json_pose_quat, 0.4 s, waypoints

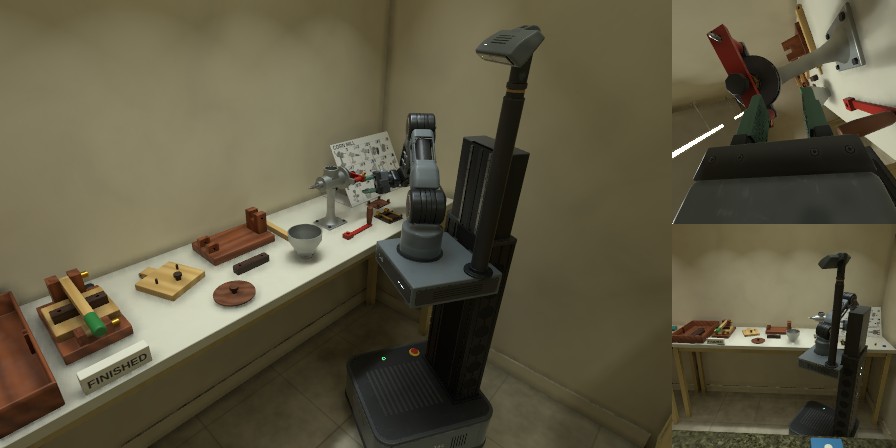R 110 -435 145, 99 -2 -14, -13 23 -96, 42. Base. Camera 674 1051 745, -25 -86 -44, -96 28 2
{"arm": {"position": [0.110, -0.435, 0.145], "rotation": [0.510, -0.464, 0.595, -0.413], "gripper": 0.042}, "base": [0.000, 0.000, 0.000]}

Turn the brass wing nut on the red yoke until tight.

{"arm": {"position": [0.094, -0.406, 0.155], "rotation": [0.509, -0.464, 0.596, -0.413]}}
